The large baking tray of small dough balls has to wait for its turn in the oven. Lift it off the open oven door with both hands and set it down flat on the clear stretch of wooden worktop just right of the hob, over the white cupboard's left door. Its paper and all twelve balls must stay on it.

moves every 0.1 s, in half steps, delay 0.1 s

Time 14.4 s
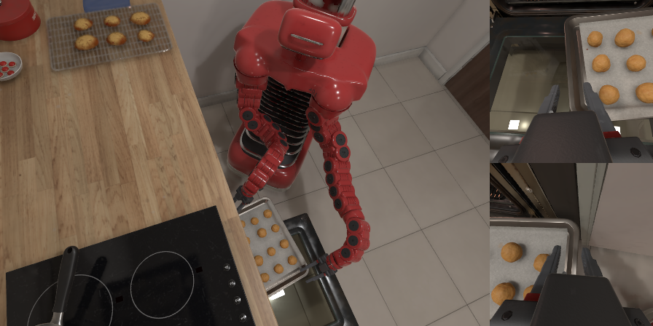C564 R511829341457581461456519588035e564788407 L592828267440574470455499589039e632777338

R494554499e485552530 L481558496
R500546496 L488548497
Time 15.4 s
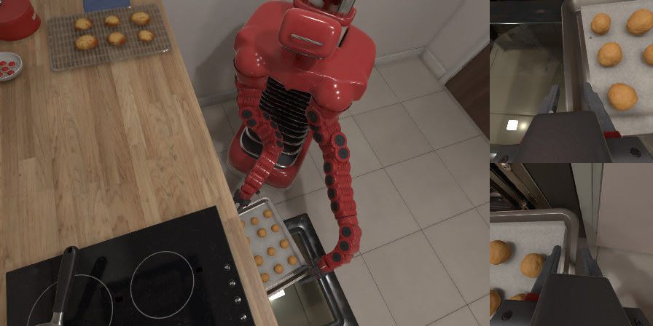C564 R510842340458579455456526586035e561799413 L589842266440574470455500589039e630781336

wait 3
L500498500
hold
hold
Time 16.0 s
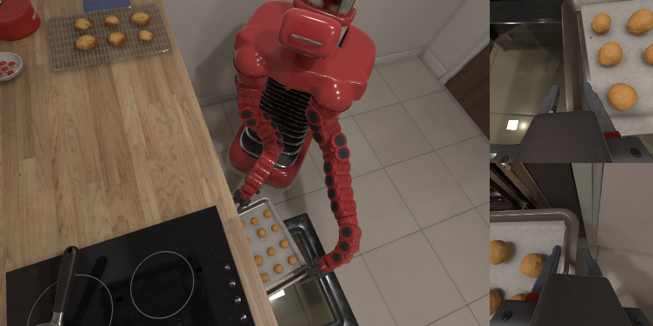C564 R510842340459579455456526586035e561799413 L589842266440574470455500589039e630781336

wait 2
R500498500500500500466 L502496501500500500461
hold
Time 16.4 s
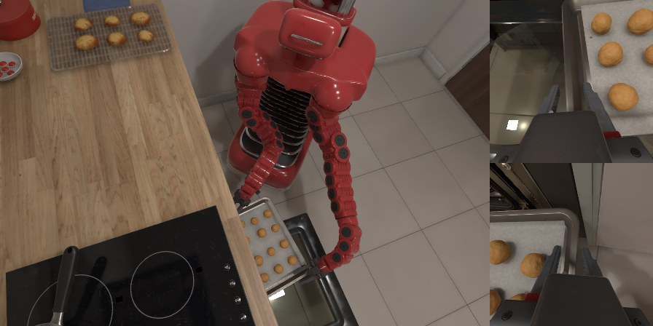C564 R510842340459579455456526586035e561799413 L589842266440574470455500589039e630781336

hold
hold
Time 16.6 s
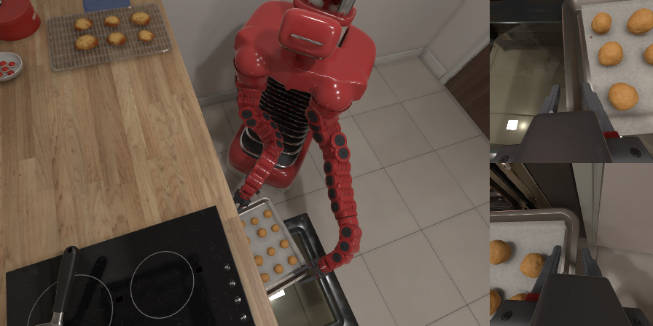C564 R510842340458579455456526586019e561799413 L589842266440574470455499589022e630781336

hold
hold
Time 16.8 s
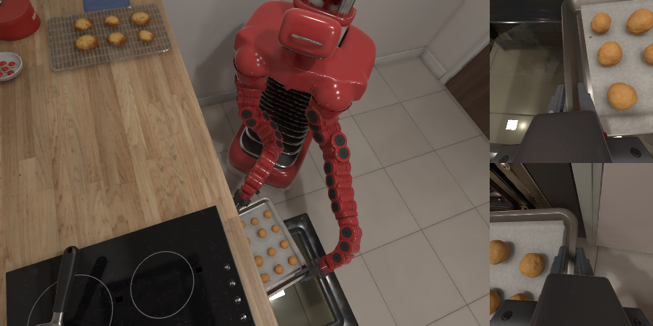C564 R510842340459579455456526586016e561799413 L589842266440574470455499589020e631781335

hold
hold
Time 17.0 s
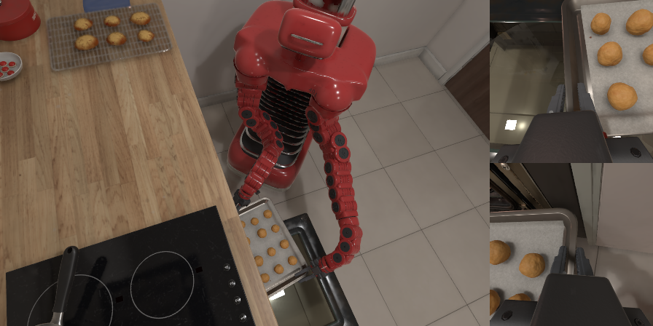C564 R510842340459579455457527586016e561799413 L589842266440574471454498589020e631780335

R502496501 L497494501
R502492501 L497490501
R503482502 L497482501
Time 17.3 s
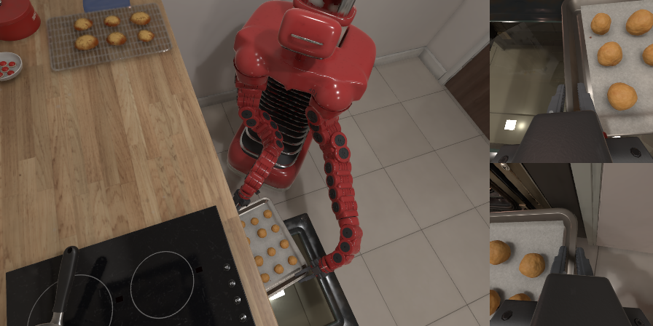C564 R510842340459579455457527586016e561799413 L589842266440574471454498589020e631780335

R503470502 L497470501
R509454505502502501500 L497454501495502497500
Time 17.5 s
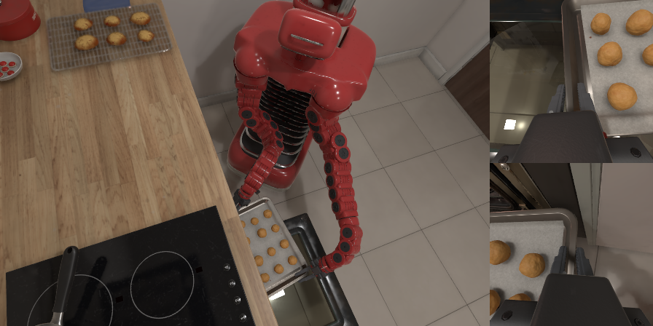C564 R510841340459579455457527586016e561798413 L589841267440575471455498589020e631780335

R513442510 L499440502494504499500
R523430520501506503500 L501428505496508500500
